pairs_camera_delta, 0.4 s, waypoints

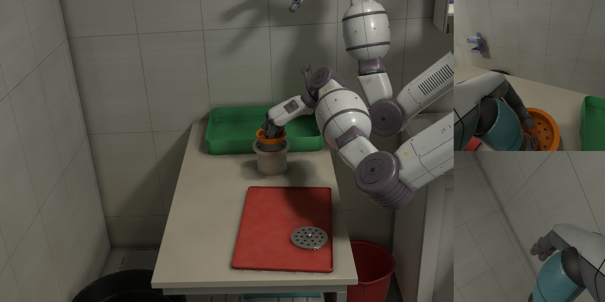R 169 -486 1809, -79 60 -11, -52 -59 61, 119, tips 21 -14 152, 30 130 154, 6 130 155. L 147 -59 1856, -23 57 79, 83 -30 46, 0, tips 21 -44 153, 24 -73 155, 9 -56 79. Camera 947, -7 -89 -46

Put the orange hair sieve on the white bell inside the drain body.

R: position x=+0 y=+0 z=+1 thumb thumb_x=+0 thumb_y=+0 thumb_z=+0 | L: position x=+2 y=+29 z=+15 rotation rx=+1.4 ry=+0.4 rz=-1.0 grip=+1 thumb thumb_x=+2 thumb_y=-9 thumb_z=-2 index index_x=+1 index_y=+10 index_z=-3 middle middle_x=+0 middle_y=+0 middle_z=-1
